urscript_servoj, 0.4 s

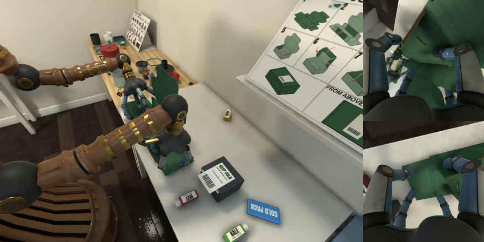R joints 20 17 -25 87 11 -103 -29, 652 -225 39, -1 7 -100, 81 58 3, 104, tips 0 -47 179, 78 -2 179, 0 77 179, -47 0 179. L joints 14 12 -8 80 51 -91 -92, 648 101 48, 9 -75 -66, -1 66 -75, 73, tips 0 44 176, 85 3 180, 0 -48 179, -87 6 179. Torso joints 512. Base. Camera 478 -599 651, 36 62 -70, 88 -47 3
servoj([0.3412, 0.2935, -0.4325, 1.5250, 0.1925, -1.7890, -0.5051]) # right
rq_move(119) # right
set_thumb([0.000, -0.047, 0.179]) # right
set_index([0.078, -0.002, 0.179]) # right
set_middle([0.000, 0.077, 0.179]) # right
set_ring([-0.047, 0.000, 0.179]) # right
servoj([0.2417, 0.2066, -0.1365, 1.4044, 0.8840, -1.5885, -1.6033]) # left
rq_move(160) # left
set_thumb([0.000, 0.044, 0.176]) # left
set_index([0.085, 0.003, 0.180]) # left
set_middle([0.000, -0.048, 0.179]) # left
set_ring([-0.087, 0.006, 0.179]) # left
set_torso([0.512])
set_base([0.000, 0.000, 0.0000])

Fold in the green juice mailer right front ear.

servoj([0.2702, 0.3259, -0.4574, 1.4808, 0.3103, -1.7425, -0.6149]) # right
set_index([0.077, 0.006, 0.179]) # right
set_middle([0.000, 0.078, 0.179]) # right
servoj([0.2432, 0.2014, -0.1323, 1.3843, 0.9012, -1.5749, -1.6278]) # left
rq_move(137) # left
set_thumb([0.000, 0.064, 0.180]) # left
set_index([0.095, -0.004, 0.177]) # left
set_ring([-0.081, -0.005, 0.179]) # left
set_base([0.000, 0.000, 0.0004])
